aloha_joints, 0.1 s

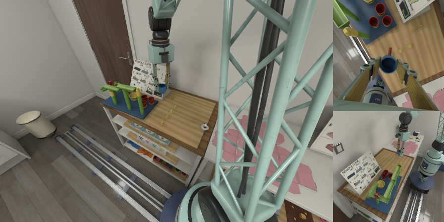R joints 1 17 110 -1 54 -5, 665 -9 289, 0 -1 -100, 8 -100 1, 53. Torso joints 31. Base. Head -20 43. Camera 58 182 666, 69 -25 -68, -34 -94 0
[0.010, 0.290, 1.913, -0.009, 0.937, -0.088, 0.30, 0.031, 0.000, 0.000, 0.000, -0.348, 0.752]

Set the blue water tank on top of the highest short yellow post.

[-0.015, 0.291, 1.878, 0.004, 0.977, -0.236, 0.27, 0.031, 0.000, 0.000, 0.000, -0.349, 0.752]
